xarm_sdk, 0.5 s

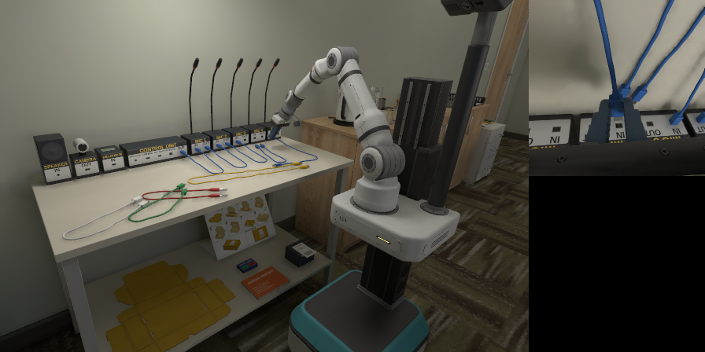R -43 -674 873, 16 -46 -88, 98 20 8, 15. Base. Camera 1000 507 1301, -60 -70 -38, -77 63 3
arm.set_servo_cartesian([-43.2, -673.7, 872.5, 174.8, 28.5, 98.9])
arm.set_gripper_position(114)
base.move(0.0, 0.0, 0.0)

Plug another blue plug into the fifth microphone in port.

arm.set_servo_cartesian([-130.4, -721.2, 860.2, 179.7, 25.5, 90.5])
arm.set_gripper_position(0)
base.move(0.1, 0.0, 0.0)
